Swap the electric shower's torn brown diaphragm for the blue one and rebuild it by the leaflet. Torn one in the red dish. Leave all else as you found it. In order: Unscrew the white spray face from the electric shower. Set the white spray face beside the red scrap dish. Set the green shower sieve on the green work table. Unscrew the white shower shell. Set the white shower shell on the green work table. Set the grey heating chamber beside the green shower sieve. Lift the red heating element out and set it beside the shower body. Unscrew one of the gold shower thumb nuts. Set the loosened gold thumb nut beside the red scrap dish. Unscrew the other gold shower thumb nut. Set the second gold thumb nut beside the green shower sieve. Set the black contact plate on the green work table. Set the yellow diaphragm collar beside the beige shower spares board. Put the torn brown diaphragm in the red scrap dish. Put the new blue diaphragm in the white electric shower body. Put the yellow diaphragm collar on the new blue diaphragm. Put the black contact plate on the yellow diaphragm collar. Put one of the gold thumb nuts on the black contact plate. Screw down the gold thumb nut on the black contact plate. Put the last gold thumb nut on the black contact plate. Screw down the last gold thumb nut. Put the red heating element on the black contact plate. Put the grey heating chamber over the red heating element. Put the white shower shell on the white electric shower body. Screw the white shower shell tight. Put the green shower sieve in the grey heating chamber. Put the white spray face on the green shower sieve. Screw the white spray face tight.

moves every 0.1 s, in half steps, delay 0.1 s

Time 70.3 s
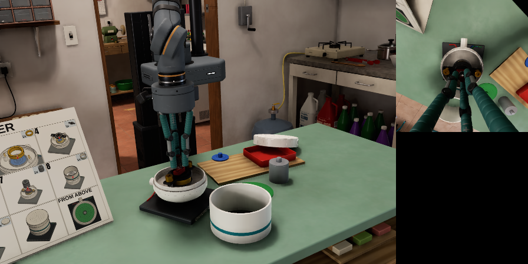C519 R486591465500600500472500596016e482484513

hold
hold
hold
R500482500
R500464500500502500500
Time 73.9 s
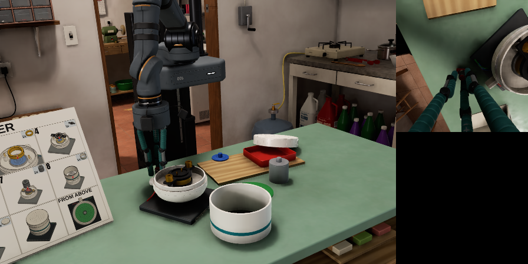C519 R468609494500600500583500444023e474483517

R512420492500532500500
R524430481500562500500
R531446473503588501500
R535462468503600501500
R535472468500604500500
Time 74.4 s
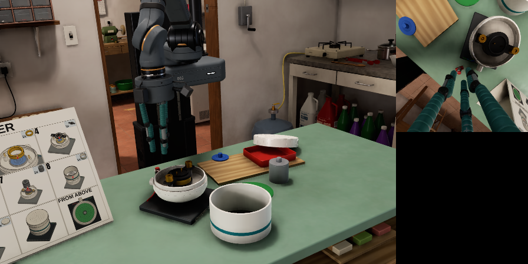C519 R473590490500600500542500409028e481472527

R536480470500604500500
R536484470500604500500
R536488470500602500500
R535490468498602501500
R535496471498604501500
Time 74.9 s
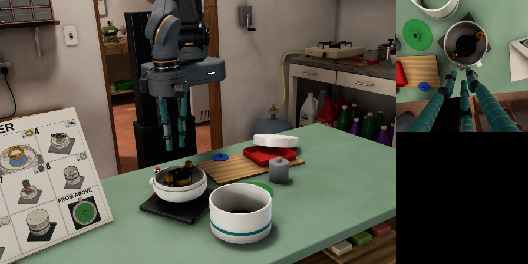C519 R483586482500600500447500415028e489474527

R535500471500602500500
R531508473500592500500
R527514477498576501500
R516516487498546501500
R507512496500518500500
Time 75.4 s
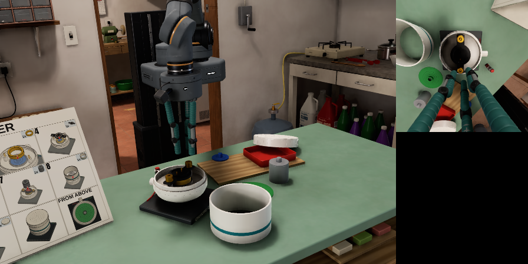C519 R492587475500600500402500482028e495480523

R501506497
R499502498
hold
hold
R501516502500528500500
R500532500500554500500
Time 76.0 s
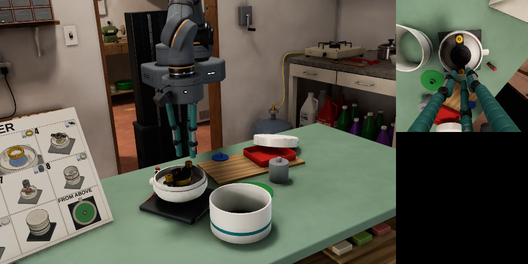C519 R492588474500600500401500486028e496482522

R500532500500540500500
R500524500498514501481
hold
R501502502500498500500
R500500500
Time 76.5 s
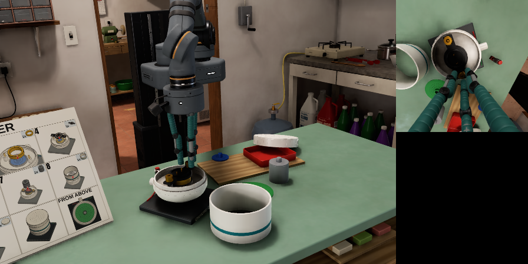C519 R492595475500600500401500513022e497485521

hold
hold
R499500503500454500500
R498500501500406500500
R498500501500390500500
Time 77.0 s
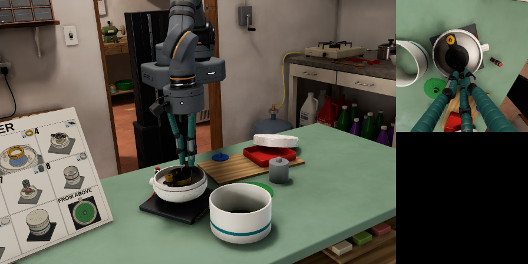C519 R492595474500600500400500498016e496485521

R498500501500390500500
R498500501500390500500
R500500500500390500500
R500500500500390500500
R500500500500392500500
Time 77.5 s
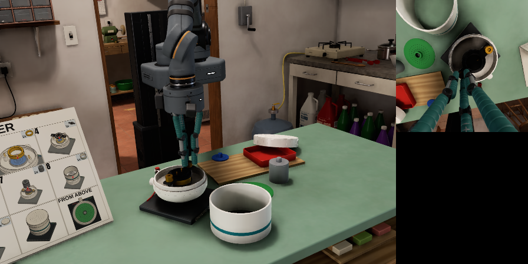C519 R492595474500600500452500412016e494483519

R500500500500392500500
R500500500500390500500
R500500500500390500500
R500500500500390500500
R500500500500390500500
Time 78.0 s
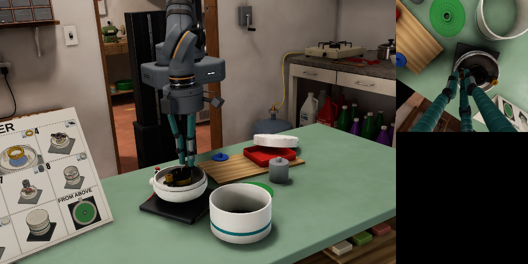C519 R492595474500600500542500409016e492482518

R500500500500390500500
R501500502500390500500
R501500502500392500500
R501500502500392500500
R501500502500390500500
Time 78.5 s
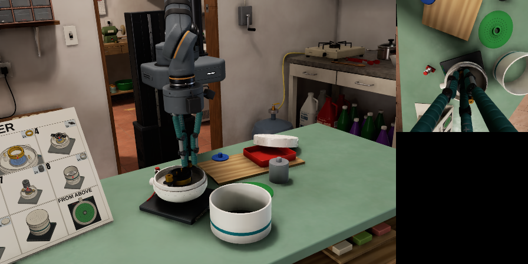C519 R492595474500600500600500502016e490481517

R501500502500390500500
R501500502500390500500
R501500502500390500500
R501500502500392500500
R501500502500390500500
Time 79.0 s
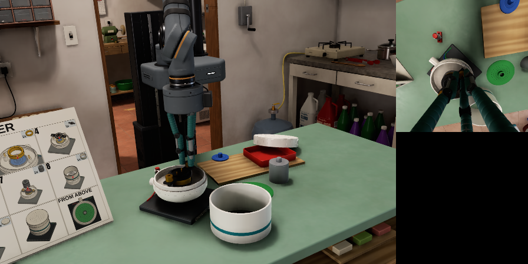C519 R492595474500600500548500588016e488480516

R501500502500390500500
R501500502500392500500
R500500500500392500500
R500500500500390500500
R500500500500398500500
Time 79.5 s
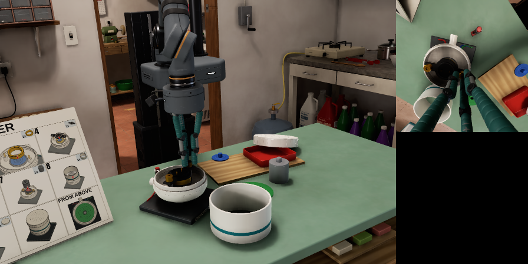C519 R492595474500600500449500586016e485480516

R500500500500436500500
hold
hold
hold
R500500500500544500510
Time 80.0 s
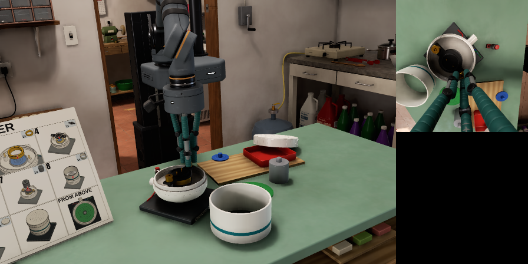C519 R492595474500600500414500551016e484481516

R500500500500588500507
R500500500500604500500
R498498501500606500500
R500498500500606500500
R500500500501604502500
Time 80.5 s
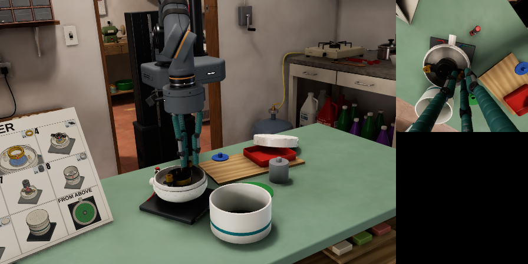C519 R492595475501600500470500596023e486480516

R500500500501604502500
R500500500500604500500
R500500500500604500500
R500500500500606500500
R500500500500604500500
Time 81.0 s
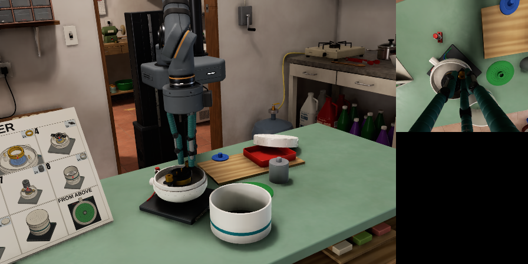C519 R492595475500600500564500577023e488480516

R500500500500604500500
R500500500500606500500
R500500500501604502500
R500500500501604502500
R500500500498604501500
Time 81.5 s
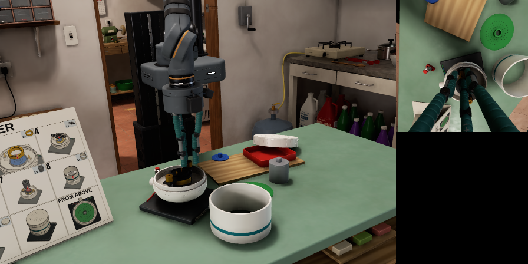C519 R492595475501600500599500487023e490481517

R500500500498604501500
R501500502500604500500
R500500500500604500500
R500500500500606500500
R500500500500606500500
